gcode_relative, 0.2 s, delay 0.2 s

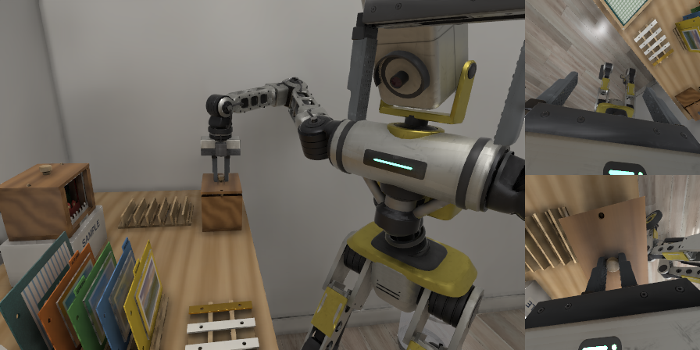R 180 -467 140, 0 0 -100, -84 55 0, 21. L 382 130 415, 0 0 -100, 0 -100 0, 110. Base. Camera 656 228 448, -64 -69 -33, -74 67 4

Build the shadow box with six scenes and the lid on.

T1 G91 G1 X0.0 Y0.0 Z-1.5 A0.0 B0.0 C0.0 S0.1
